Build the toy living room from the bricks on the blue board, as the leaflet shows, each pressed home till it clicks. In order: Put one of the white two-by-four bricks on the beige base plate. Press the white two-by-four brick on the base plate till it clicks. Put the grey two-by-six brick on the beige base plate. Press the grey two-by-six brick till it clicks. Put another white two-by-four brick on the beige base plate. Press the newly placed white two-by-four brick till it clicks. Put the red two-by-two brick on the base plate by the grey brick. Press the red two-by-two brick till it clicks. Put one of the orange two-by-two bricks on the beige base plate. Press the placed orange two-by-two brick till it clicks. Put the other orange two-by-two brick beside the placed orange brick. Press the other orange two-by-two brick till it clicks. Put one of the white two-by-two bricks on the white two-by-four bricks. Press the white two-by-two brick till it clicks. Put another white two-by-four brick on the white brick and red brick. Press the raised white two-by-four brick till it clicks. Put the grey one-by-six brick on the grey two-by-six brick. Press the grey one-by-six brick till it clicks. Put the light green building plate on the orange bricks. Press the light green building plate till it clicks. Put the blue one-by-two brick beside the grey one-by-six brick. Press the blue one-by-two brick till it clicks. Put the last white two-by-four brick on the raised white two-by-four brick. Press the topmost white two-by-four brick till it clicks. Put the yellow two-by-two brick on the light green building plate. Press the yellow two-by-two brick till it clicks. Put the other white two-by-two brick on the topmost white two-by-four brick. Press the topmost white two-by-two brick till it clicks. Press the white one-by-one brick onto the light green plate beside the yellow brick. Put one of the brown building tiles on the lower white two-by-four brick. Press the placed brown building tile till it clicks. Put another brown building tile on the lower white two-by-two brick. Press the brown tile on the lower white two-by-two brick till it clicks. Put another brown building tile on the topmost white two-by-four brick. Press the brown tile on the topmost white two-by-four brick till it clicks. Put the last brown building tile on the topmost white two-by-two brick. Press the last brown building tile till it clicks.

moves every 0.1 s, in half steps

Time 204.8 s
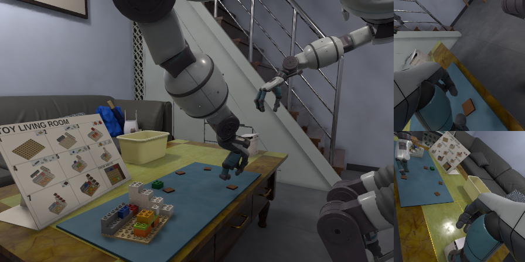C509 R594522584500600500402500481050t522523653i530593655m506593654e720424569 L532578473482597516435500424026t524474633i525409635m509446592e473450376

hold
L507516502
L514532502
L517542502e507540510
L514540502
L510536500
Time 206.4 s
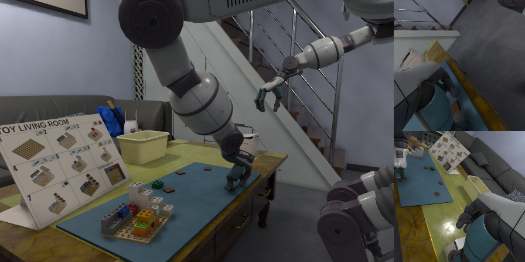C509 R594522584500600500402500481050t522523653i530593655m506593654e720424569 L536589474483597516435501424018t524468633i525414635m509446593e476462377

Lt500497500
Li501504500
Li500504501
Lt500498500i500504501
Li500504501
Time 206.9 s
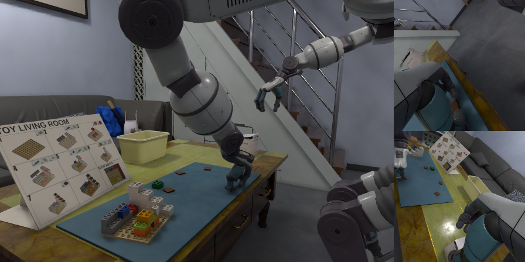C509 R594522584500600500402500481050t522523653i530593655m506593654e720424569 L536589474483597516435501424013t525464633i526417635m509446593e476462377

Lt500498500i501505500
Lt500498500
Lt500502500i500501500
Lt500500499i501503499m500500499
Lt500497498i501506498m500501496
Lt500494498i501508498
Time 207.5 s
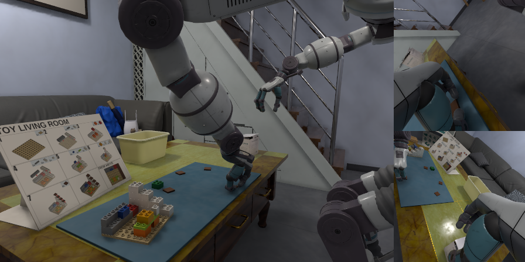C509 R594522584500600500402500481050t522523653i530593655m506593654e720424569 L536589474483597516435501424012t524464633i526417634m509446591e476462377

L498500497m500500496
L498494497m500500496
L496482498m500500496
L497468500t501496498i501504498m500500496
L495460496t500498499i500503499m500500496
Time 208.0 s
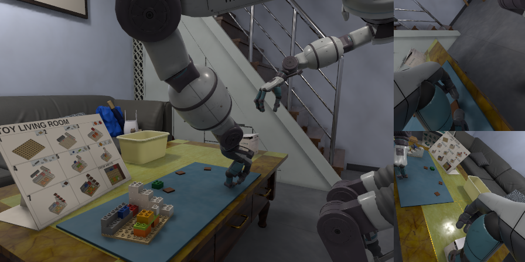C509 R594522584500600500402500481050t522523653i530593655m506593654e720423569 L535584474482597516435500424012t524465633i526418635m509446585e475458377

L493460490m500500496
L482466483498496501500m500499497
L479472479t500497499
L472476473499494498500
L467478467500492497500
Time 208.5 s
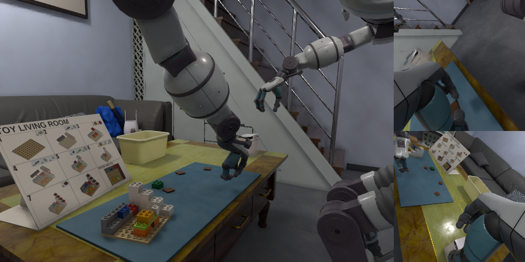C509 R594522584500600500402500481050t522523653i530593655m506593654e720423569 L530576468482597515438500422013t524465633i526418635m509445581e474450371

L451482449499488498500
L435484434499486498500
L418486422499482498500
L409492411499480498500t501496499i501504499
L406496406499478498500t501495498i501504498m500500499
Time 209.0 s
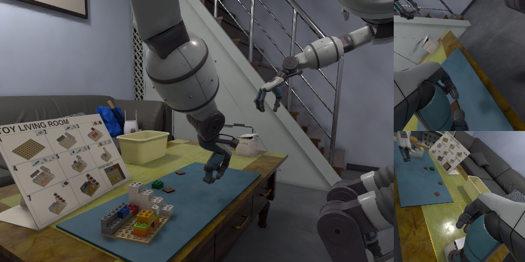C509 R594522584500600500402500481050t522523653i530593655m506593654e720423569 L512573449481598512450501413013t524465633i526418635m509445581e477441349

L407498407499478498500i501505498m500499498
L419502421497482500500t500494498i501506498
L436502436497486500500t500493497
L444502447497488500500i501507497m500500499e519484458
L451504452497488500500t500494498i500505498e520492454
